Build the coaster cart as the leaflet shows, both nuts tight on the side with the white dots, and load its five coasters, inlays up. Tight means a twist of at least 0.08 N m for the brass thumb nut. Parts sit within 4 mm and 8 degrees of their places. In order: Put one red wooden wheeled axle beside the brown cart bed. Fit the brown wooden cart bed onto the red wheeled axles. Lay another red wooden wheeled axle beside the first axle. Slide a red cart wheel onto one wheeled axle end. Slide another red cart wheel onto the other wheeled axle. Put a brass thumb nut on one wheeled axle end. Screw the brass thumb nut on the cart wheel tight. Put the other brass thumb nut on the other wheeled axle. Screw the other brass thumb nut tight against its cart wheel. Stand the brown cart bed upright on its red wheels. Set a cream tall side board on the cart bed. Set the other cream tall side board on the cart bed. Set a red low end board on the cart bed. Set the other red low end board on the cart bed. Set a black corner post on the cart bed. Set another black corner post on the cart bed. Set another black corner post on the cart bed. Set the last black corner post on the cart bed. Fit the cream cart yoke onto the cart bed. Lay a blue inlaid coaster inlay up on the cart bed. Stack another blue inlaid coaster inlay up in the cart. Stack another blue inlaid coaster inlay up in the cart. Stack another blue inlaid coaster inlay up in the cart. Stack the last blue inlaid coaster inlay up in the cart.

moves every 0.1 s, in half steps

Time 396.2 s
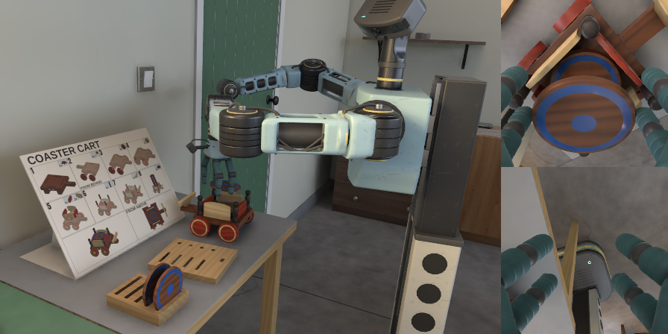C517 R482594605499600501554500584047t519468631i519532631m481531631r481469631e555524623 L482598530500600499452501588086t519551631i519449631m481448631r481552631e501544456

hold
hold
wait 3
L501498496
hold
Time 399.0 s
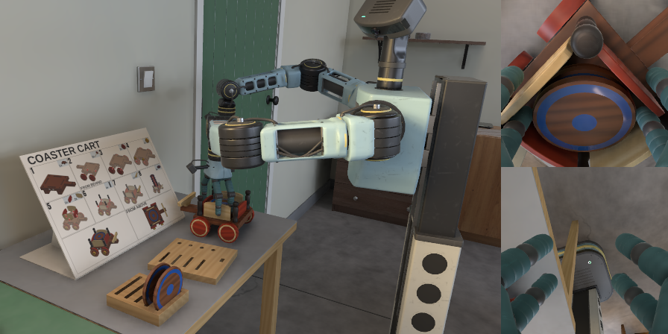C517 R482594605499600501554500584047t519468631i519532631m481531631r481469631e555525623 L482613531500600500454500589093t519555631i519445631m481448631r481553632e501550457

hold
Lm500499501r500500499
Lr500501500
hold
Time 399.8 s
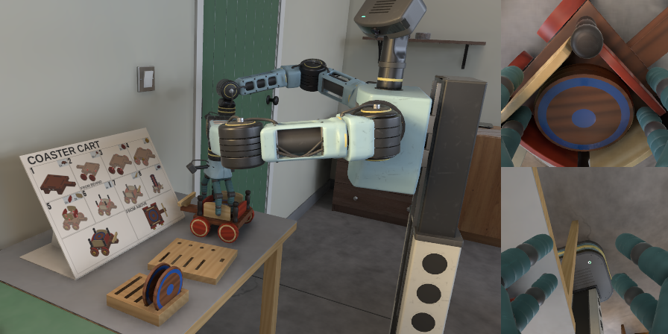C517 R482594604499600501554500584047t519468631i519532631m481531631r481469631e555525623 L482613531500600500454500589093t519555631i519445631m481446631r481554631e501550457

L504496498m500499500r500501500
L506492499
L506470499
L504446501
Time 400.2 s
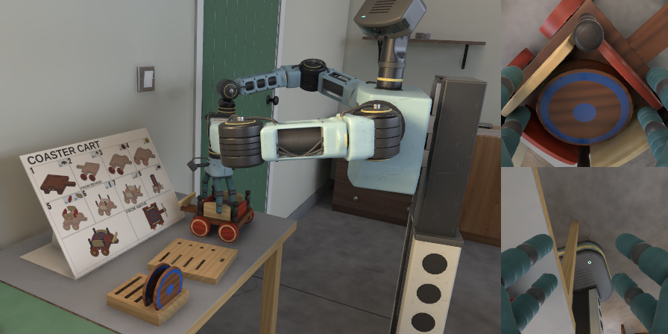C517 R482594604499600501554500584047t519468631i519532631m481531631r481469631e555525623 L483610531500600500454500589093t519555631i519445631m481445631r481555631e501550457

L502428497
L498426489500502500500
L492440458500510500500
L482456426500520500500
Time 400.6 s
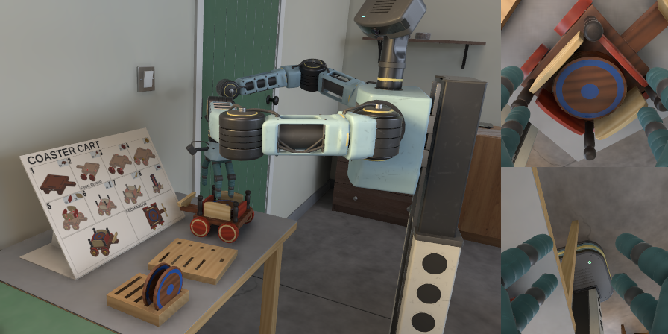C517 R482594605499600501554500584047t519468631i519532631m481531631r481469631e555525623 L482599529500600500455500589094t519555631i519445631m481445631r481555631e501545454

L473474396500528500500
L468484378500534500500t500501500i500499500r500501500
L465490369498536499500
L464494366498538499500t500501500i500498500m500499500
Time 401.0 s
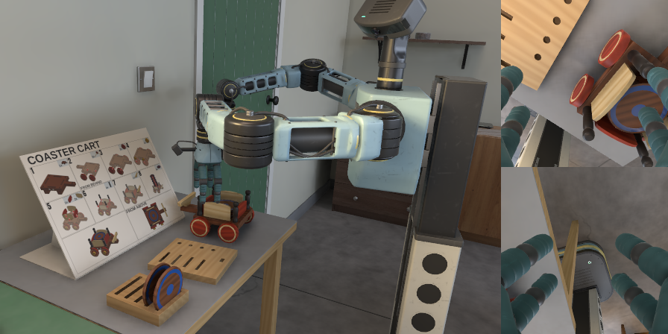C517 R482594604499600501554500584047t519468631i519532631m481531631r481469631e555525623 L477596510499600501473499596095t519556631i519445631m481445631r481555631e505543438

L466498367498538499500r500501500
L466500367498536499500t500501500m500498500r500502500
L466502367498536499500i500499500
L466502367497536501500t500502500i500499500m500498500
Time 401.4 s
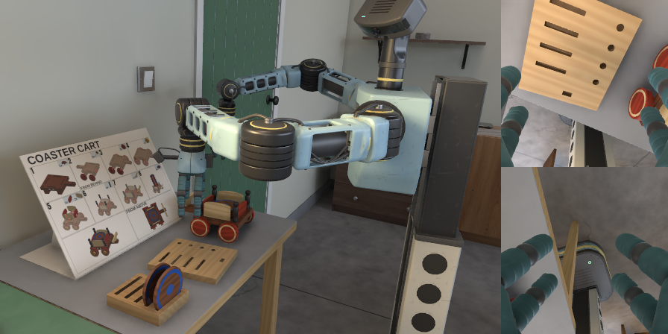C517 R482594604499600501554500584047t519468631i519532631m481531631r481469631e555525623 L470596484500600501497499600098t519557631i519443631m481443631r481557631e513543422

L466502367499536502500i500499500
L465504369499536502500i500498500r500501500
L465506369500536500500m500499500
L467508370498538499500t500501500r500501500
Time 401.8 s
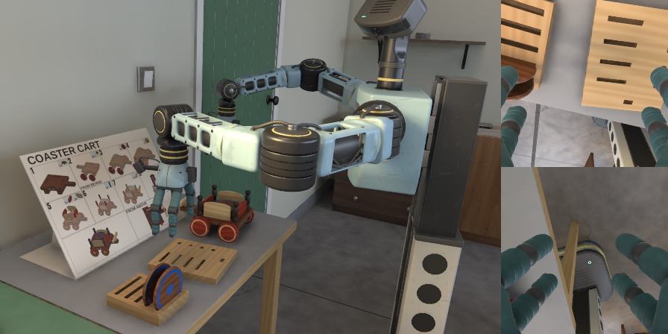C517 R482594604499600501554500584047t519468631i519532631m481531631r481469631e555525623 L464596464500600501516499599101t519558631i519441631m481442631r481558631e521544412

L468510371497538501500
L468514378497538501500e526494476
L474518398499530502500
L481520425499522502500
